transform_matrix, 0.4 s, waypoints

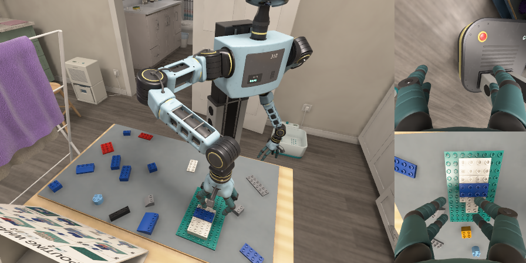R 453 -404 906, 0 0 -100, -73 -68 -1, 49, tips 19 -32 131, 19 32 131, -19 32 131, -19 -32 131. L 57 266 470, 0 -17 -99, 0 -99 17, 112, tips 19 66 131, 19 -66 131, -19 -66 131, -19 66 131. Base. Camera 766 -639 1499, -70 35 -62, 43 90 3
right matrix: 0.684 -0.730 0.003 0.453 -0.730 -0.684 0.005 -0.404 -0.002 -0.006 -1.000 0.906; gripper: 0.049; thumb: 0.019 -0.032 0.131; index: 0.019 0.032 0.131; middle: -0.019 0.032 0.131; ring: -0.019 -0.032 0.131
left matrix: 1.000 0.002 0.002 0.057 0.002 -0.985 -0.171 0.266 0.002 0.171 -0.985 0.470; gripper: 0.112; thumb: 0.019 0.066 0.131; index: 0.019 -0.066 0.131; middle: -0.019 -0.066 0.131; ring: -0.019 0.066 0.131
base: 0.000 0.000 0.000

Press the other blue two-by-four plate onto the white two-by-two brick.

right matrix: 0.681 -0.732 -0.002 0.458 -0.732 -0.681 0.001 -0.398 -0.002 0.000 -1.000 0.906; gripper: 0.048; thumb: 0.019 -0.033 0.131
left matrix: 1.000 0.002 -0.002 0.059 0.002 -0.984 -0.176 0.269 -0.003 0.176 -0.984 0.468
base: 0.045 0.065 -0.005
